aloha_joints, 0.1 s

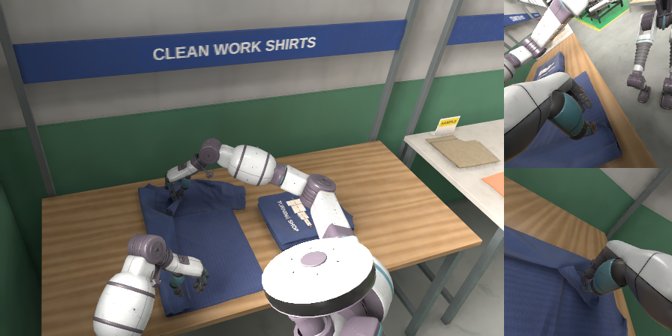R joints 103 60 -56 85 88 -62 -16, 866 -399 81, 7 5 -100, 82 57 9, 0, tips 20 51 154, 31 65 156, 5 62 155. L joints 100 26 -56 112 103 -93 -45, 554 -55 87, 0 0 -100, 62 78 0, 35, tips 22 -30 153, 30 -86 155, 6 -85 155. Torso joints 281. Base. Camera 49 607 1262, 34 -70 -62, -87 -49 8
[1.751, 0.456, -0.980, 1.952, 1.805, -1.625, -0.793, 0.29, 0.022, -0.030, 0.153, 0.030, -0.086, 0.155, 0.006, -0.085, 0.155, 1.797, 1.048, -0.971, 1.489, 1.539, -1.085, -0.282, 0.00, 0.020, 0.051, 0.154, 0.031, 0.065, 0.156, 0.005, 0.062, 0.155, 0.281, 0.000, 0.000, 0.000]

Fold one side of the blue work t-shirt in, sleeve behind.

[1.751, 0.456, -0.980, 1.952, 1.804, -1.625, -0.793, 0.30, 0.021, -0.029, 0.153, 0.030, -0.086, 0.155, 0.006, -0.086, 0.155, 1.799, 1.048, -0.969, 1.484, 1.550, -1.097, -0.296, 0.00, 0.025, 0.086, 0.139, 0.028, 0.041, 0.145, 0.007, 0.051, 0.148, 0.281, 0.000, 0.000, 0.000]
